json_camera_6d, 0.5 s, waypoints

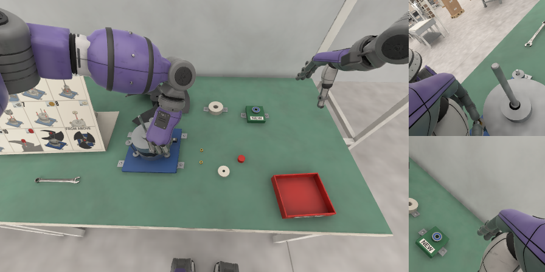R 301 -133 492, 0 57 82, -15 -81 56, 96, tips 15 -12 123, 21 106 124, 4 106 125, -13 107 122. L -125 27 527, -3 51 86, 41 -78 48, 2, tips 17 -32 107, 19 -54 109, 7 -44 74, -10 -41 66. Base. Head 4 55. Camera 536, 0 -57 -82
{"right": {"position": [0.301, -0.133, 0.492], "rotation": [-0.988, 0.124, -0.089, -0.152, -0.811, 0.565], "gripper": 0.096, "thumb": [0.015, -0.012, 0.123], "index": [0.021, 0.106, 0.124], "middle": [0.004, 0.106, 0.125], "ring": [-0.013, 0.107, 0.122]}, "left": {"position": [-0.125, 0.027, 0.527], "rotation": [-0.912, -0.364, 0.186, 0.408, -0.778, 0.478], "gripper": 0.002, "thumb": [0.017, -0.032, 0.107], "index": [0.019, -0.054, 0.109], "middle": [0.007, -0.044, 0.074], "ring": [-0.010, -0.041, 0.066]}, "base": [0.000, 0.000, 0.000], "head": [0.075, 0.962]}

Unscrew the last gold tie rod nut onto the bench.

{"right": {"position": [0.301, -0.134, 0.493], "rotation": [-0.988, 0.124, -0.089, -0.152, -0.811, 0.565], "gripper": 0.096, "thumb": [0.015, -0.012, 0.123], "index": [0.021, 0.106, 0.124], "middle": [0.004, 0.106, 0.125], "ring": [-0.013, 0.107, 0.122]}, "left": {"position": [-0.123, 0.025, 0.529], "rotation": [-0.973, 0.157, -0.170, -0.224, -0.829, 0.513], "gripper": 0.000, "thumb": [0.018, -0.040, 0.103], "index": [0.020, -0.048, 0.104], "middle": [0.007, -0.044, 0.069], "ring": [-0.010, -0.041, 0.061]}, "base": [0.000, 0.000, 0.000], "head": [0.076, 0.961]}
